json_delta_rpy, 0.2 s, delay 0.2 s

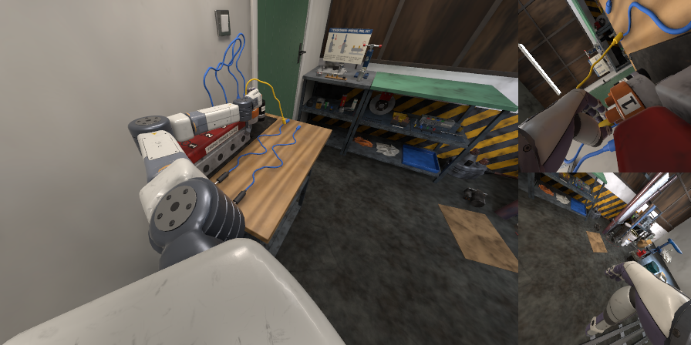R 573 -119 138, 0 0 -100, 100 0 0, 96, tips 15 -12 123, 21 106 124, 4 106 125, -13 107 122, -28 104 102. L 407 865 167, -3 99 -14, -100 -3 0, 11, tips 12 -33 124, 21 -59 126, 0 -59 126, -13 -56 122, -28 -53 109. Base. Head 64 43. Camera 85 71 483, 32 66 -68, 90 -44 0

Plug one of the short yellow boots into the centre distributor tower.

{"left": {"position": {"x": -0.7, "y": 1.0, "z": -5.7}, "rotation": {"roll": -0.7, "pitch": -2.2, "yaw": 0.2}, "grip": 0.00, "thumb": {"thumb_x": 0.6, "thumb_y": -1.2, "thumb_z": -0.4}, "middle": {"middle_x": 0.1, "middle_y": 1.3, "middle_z": -0.5}}}
